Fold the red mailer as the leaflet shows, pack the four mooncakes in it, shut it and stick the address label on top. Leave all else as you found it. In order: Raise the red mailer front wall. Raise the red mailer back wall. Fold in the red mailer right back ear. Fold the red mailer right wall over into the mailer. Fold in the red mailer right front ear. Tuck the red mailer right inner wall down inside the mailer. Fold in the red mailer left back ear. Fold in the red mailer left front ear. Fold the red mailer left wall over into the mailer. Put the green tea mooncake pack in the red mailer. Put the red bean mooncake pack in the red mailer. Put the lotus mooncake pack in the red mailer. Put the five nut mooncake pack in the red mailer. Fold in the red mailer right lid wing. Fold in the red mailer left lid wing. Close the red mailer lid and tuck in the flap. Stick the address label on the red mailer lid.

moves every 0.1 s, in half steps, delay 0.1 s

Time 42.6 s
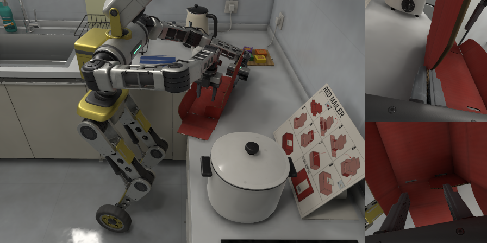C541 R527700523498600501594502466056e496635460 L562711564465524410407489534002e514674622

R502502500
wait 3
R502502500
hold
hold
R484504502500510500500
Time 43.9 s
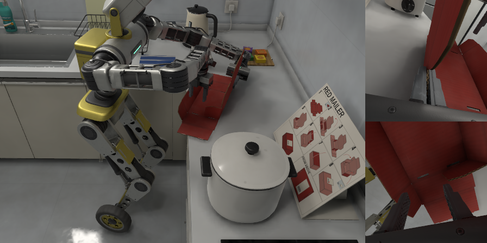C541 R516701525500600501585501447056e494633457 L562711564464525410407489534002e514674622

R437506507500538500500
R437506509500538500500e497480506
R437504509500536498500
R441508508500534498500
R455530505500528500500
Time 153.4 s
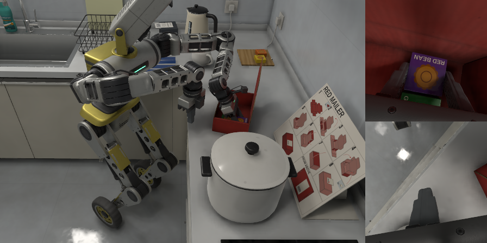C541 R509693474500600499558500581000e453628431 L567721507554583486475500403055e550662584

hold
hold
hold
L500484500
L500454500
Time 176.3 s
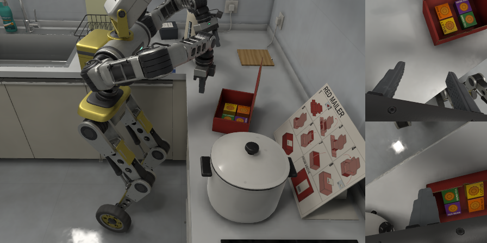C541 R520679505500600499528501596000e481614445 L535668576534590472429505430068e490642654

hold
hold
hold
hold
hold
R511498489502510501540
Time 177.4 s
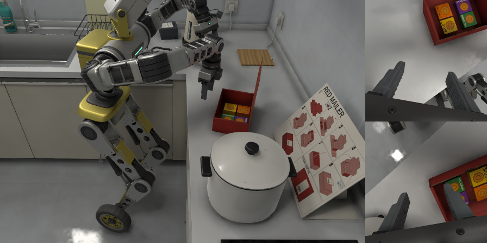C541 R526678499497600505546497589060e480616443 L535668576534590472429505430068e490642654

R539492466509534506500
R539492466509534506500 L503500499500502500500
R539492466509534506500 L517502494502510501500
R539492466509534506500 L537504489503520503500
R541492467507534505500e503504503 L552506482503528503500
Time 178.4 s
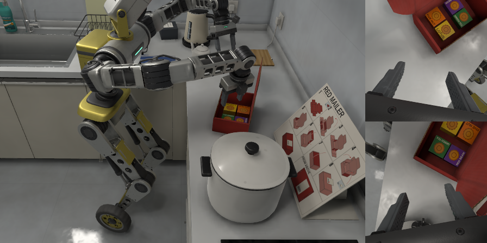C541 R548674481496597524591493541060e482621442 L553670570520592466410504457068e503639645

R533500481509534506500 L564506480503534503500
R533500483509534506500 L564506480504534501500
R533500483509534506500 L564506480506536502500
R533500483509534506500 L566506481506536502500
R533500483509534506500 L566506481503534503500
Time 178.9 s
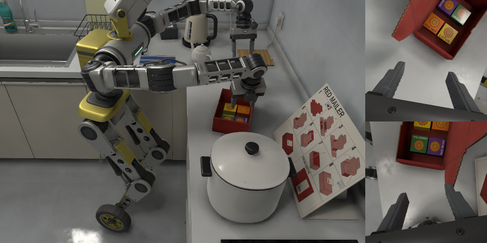C541 R557673476500594533600497509060e486626445 L571671564504594466400501490068e517637630

R533502483507532505500 L563506482503534503500
R530510488507530505500 L559514480504532501500
R529518492507530503500 L553524480504530501500
R521536506506520502500 L531540480504520501500
R514552519502508501500 L510556480
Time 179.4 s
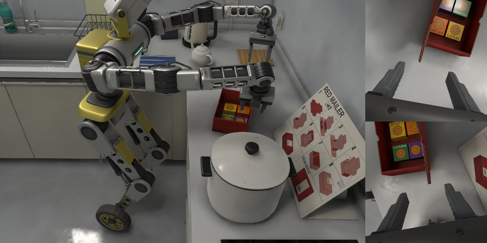C541 R566676472507592539598502478060e490630449 L587675558490595469403497522068e528637605

R508554524500502500500 L500558485
R505546521 L496548488
R502528512 L497528490
hold
hold
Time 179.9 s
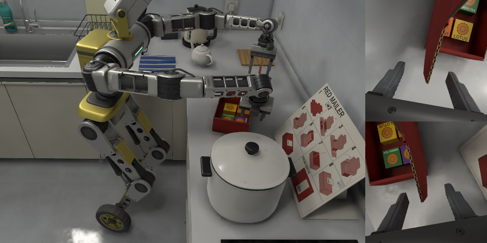C541 R568688477508591540597503475060e491636450 L588688554489595471403497525068e529643602

hold
hold
hold
R498500499
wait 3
R498498499500504500460 L500500500501500498460
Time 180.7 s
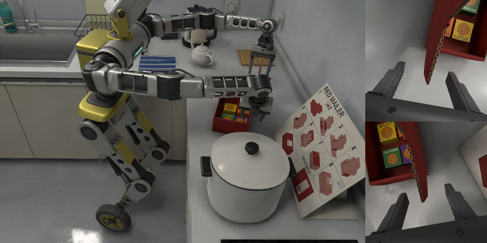C541 R568688477508591540597503475060e491636449 L588688554489595471403497525068e529643602

R499498497501506498460 L501500498499500497460
R499500497501504498461 L501500498498500499460
L500502500500500500468
hold
R500500500500502500500 L499500502500498500500
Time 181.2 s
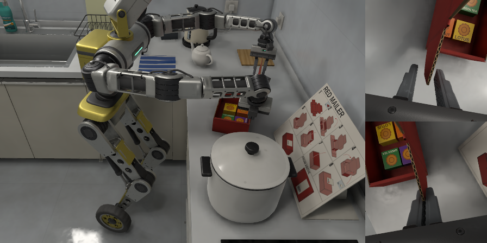C541 R567688476510591540596502472002e490635447 L588688554490595470403498525028e529643603

R495500502498512499500 L496500500500490500500e496494516
R490500503498522499500 L491500501500478500500e492494531
R487500506499528502500 L487498501500470500500e489492539
R484500507499534502500e477468478 L484498502500466500500e489494543
R484500509497536501500e476464480 L482498502500464500500
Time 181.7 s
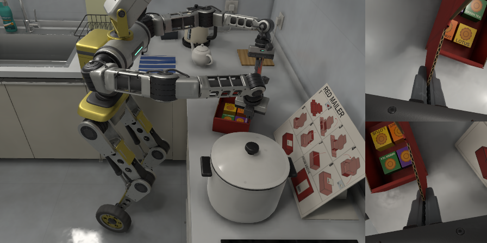C541 R566688477516591538591502458002e487632442 L586688554495595470401498511002e528642609

R484500509497536501500e478468485 L483498500500464500500
R486500509499536502500 L484498498500462500500
R487500510499536502500 L483498495500462500500
R487500512499536502500 L483498495500464500500
R489500513499536502500 L483498493500464500500
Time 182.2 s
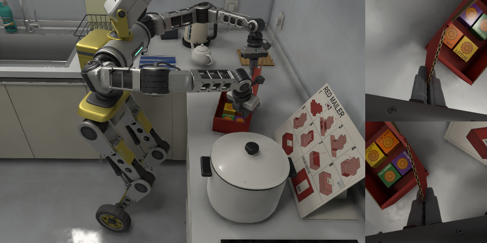C541 R562688480527591530572502430002e480623438 L581688554506595470403499476002e524641618

R490500513497536501500 L486498492500462500500
R490500513499536502500 L486498492502462501500
R492500516499536502500e500478517 L486498492500464500500
R492500516497536503500e504486517 L486500492500464500500
R493500517499536502500e506488517 L487498489500464500500
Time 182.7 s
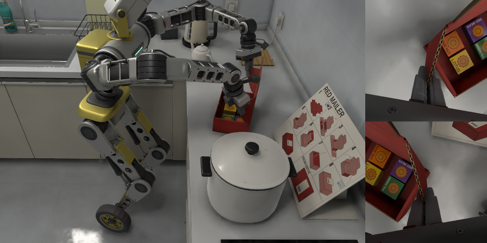C541 R559687484536591519544501410002e479615441 L577688552516595475417499444002e522639621

R494500515499536502500e507488520 L488498487502462501500
R496500516499536502500e510490523 L488500487500462500500
R497500518499536502500e510488530 L488500487500464500500
R497500518499536502500e512490530 L491498486500464500500
R498500516499536502500e515496527 L491498486500464500500
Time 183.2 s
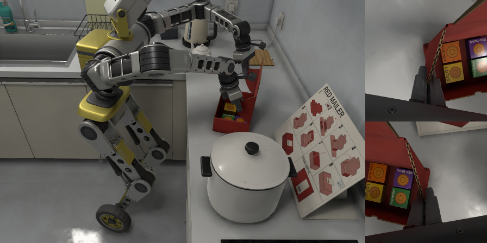C541 R558687488539592505511501401002e480611447 L574688549523596482441499419002e523636620

R500500517498536499500e513494531 L491500486501464498500
R498502516499534497500 L493500486500466496500
R497504514498528495500e509494527 L492502488498470493500
R495506513497524490500e508500518 L490504492498476488500
R489510511496518483500e503500510 L487508495495482481500
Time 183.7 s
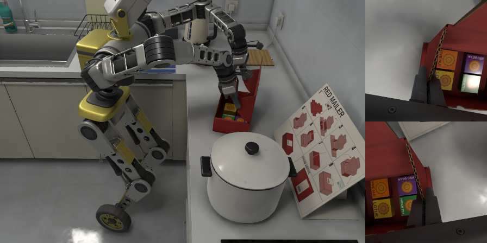C541 R557688493541591492480500402002e483609455 L571688545530595490470500405002e524634615

R486514507494512476500e500500504 L485512500492488476500
R484518507492508471500e504502501 L483516504492492471500
R481522503491504468500e507510498 L483520504492496467500
R482526502491502468500e514528493 L483524506492500465500
R484526502489500468500e519536497 L484524507492500465500
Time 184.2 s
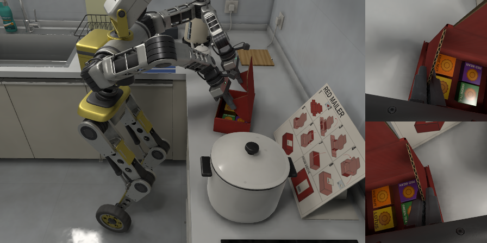C541 R554692495561577483471501404002e484610456 L567692544553584488480498402002e522636621

R485526500490498466500e520532508 L487524506492504465500
R487526499487494467500 L488524508495506464500
R490522498487494473500 L493522508497506469500
R494518498491496479500 L496518505498504478500
R496510499 L497508503499502487500
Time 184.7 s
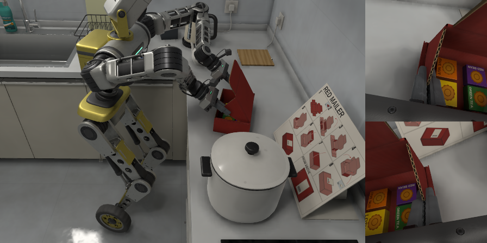C541 R550699495582553479476500403002e489619457 L563699546576562480475500403002e520645626

R498502499499500497500 L499502502
hold
hold
L500500500500500500540
L500500500500500500540
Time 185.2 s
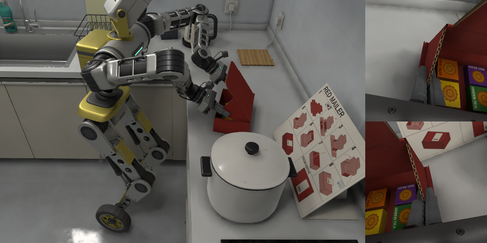C541 R549700495585548479477499403002e491621458 L563700546579558479473501404003e520646627

L500500500500500500537
hold
L497496501
L477482510498498499500
L459466522e483480528
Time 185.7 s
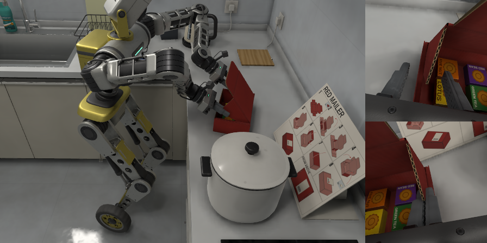C541 R549700495585549479477499403002e490621458 L562699547579558479473501404054e519646627

L462458537506508502500e464472548
L475460546515518506500
L489468549520526510500
L504472545520528510500
L512468530520528510500
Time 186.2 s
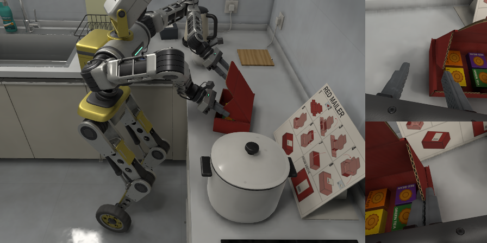C541 R549700495585549479477499403002e491621458 L555689558573564474460509409054e508641641

L517458517520530508500
L521450502522530509500
L523446492522530509500
L522444487522530509500
L522442487520530508500e517460474
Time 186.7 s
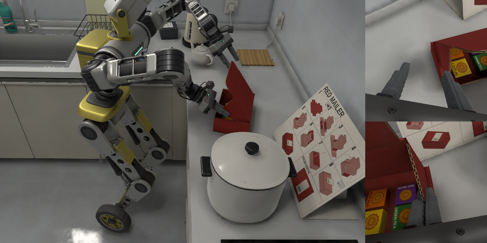C541 R549700495585549479477499403002e491621458 L560676560559575470435521427054e502636645

L520444487520530510500
L519448484520530510500
L514460475522530509500
L506470468522530509500
L499482459520530508500
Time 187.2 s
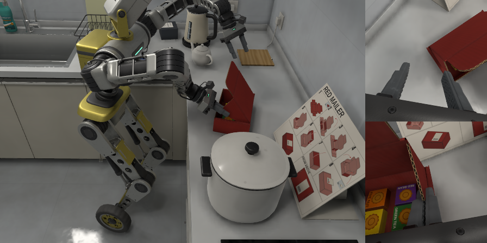C541 R549700495585549479477499403002e491621458 L565663555543586471416527453054e508626636

L494494450520530508500
L491502447520530508500
L489502446520528508500
L489502446520528508500e525476430
L490502444520530508500
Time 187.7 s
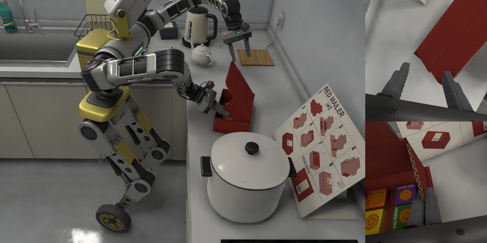C541 R549700495585549479477499403002e491621458 L563661541528594479405525484054e517619620

L491502447520530508500
L488508450520528508500
L483522457519526507500
L478536468517522507500
L478550480513518505500
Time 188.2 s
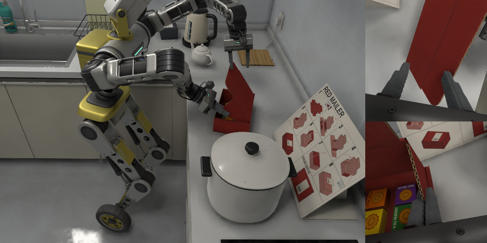C541 R549700495585549479477499403002e491621458 L559665528517598491403518515054e522616600

L478560485509514504500
L487562490504508500500
L498560495501504498500
L510552496
L522544494499498502500
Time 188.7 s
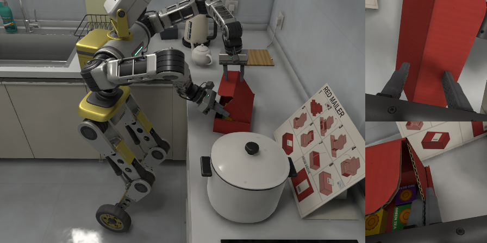C541 R549700495585548479476499403002e491621458 L555678525514599497404514526054e525620596

L526536493500498506500
L528528494501498509500
L521522495501498513500
L512516496503498519500
L507514498506498524500
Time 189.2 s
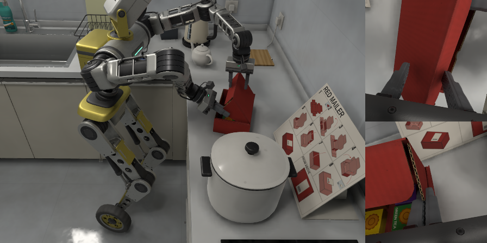C541 R549700495585549479476499403002e491621458 L560686524503600499403503525054e528626590

L504512500507498526500
L502508501506500524500
L502506501503500519500
L504504501501498509500
hold
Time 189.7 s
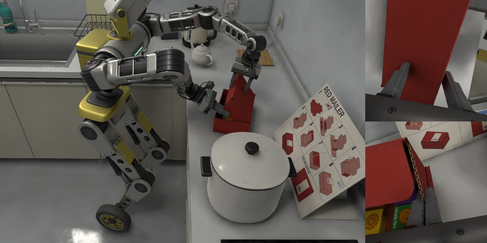C541 R549700495585549479476499403002e491621458 L560687524481598505405480525054e529632580

hold
R499500502500500500516
hold
hold
hold
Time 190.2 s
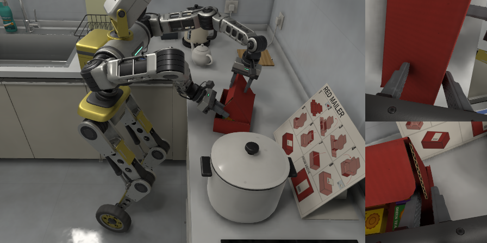C541 R549700496585549479476499403018e491621458 L560687524481598505405480525054e529632580

R499500497
R483492500502502505500
R463482501504504510500
R456478491506502517500e471460476
R456480476508502524500e459454462
R464486456508500524500e450470437
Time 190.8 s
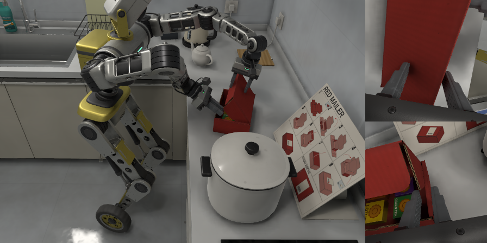C541 R541696494579558479475500403018e487616455 L560687524481598505405480525054e529632580

R472494440506500522500e448500415 L502504501e499492502
R480498443504500517500e453518417 L498512499498500488500
R485500457502500512500e465522437 L492522499496500477500
R494500478 L486528503493498469500
L483532504490498466500
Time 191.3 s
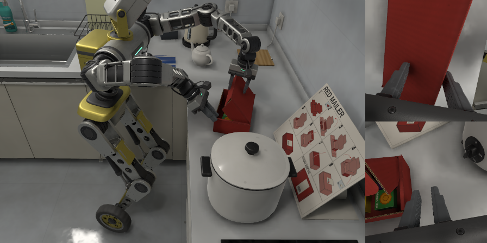C541 R535694481569570482474500403018e475616436 L559690524492600503404492526054e528630584

R500502500500500500500 L483536504489500463500
L485536505491500464500
R501500498 L488536504490500466500
L490536504490500466500
L492532503492500471500
